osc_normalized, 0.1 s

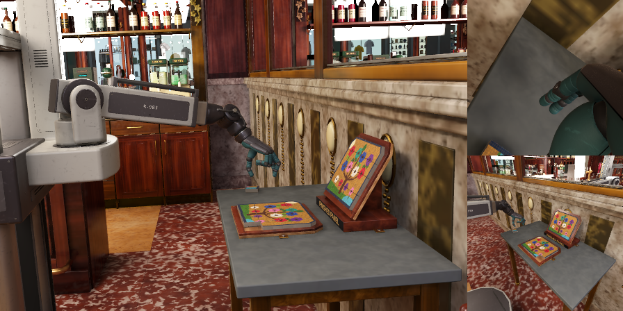R 620 162 69, 0 0 -100, 96 -28 0, 65, tips 15 7 122, 23 87 123, 6 87 123, -8 31 78, -18 32 70. Base. Camera 254 -1477 410, 16 97 -16, 99 -17 -4

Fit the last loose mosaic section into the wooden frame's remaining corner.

[-0.003, 0.000, 0.002, 0.000, 0.000, 0.000, -0.40, 0.000, 0.000, 0.000, 0.000, 0.000, 0.000, 0.000, 0.000, 0.000, 0.000, 0.000, 0.000, 0.000, 0.000, 0.000, -0.095, 0.014, 0.000]
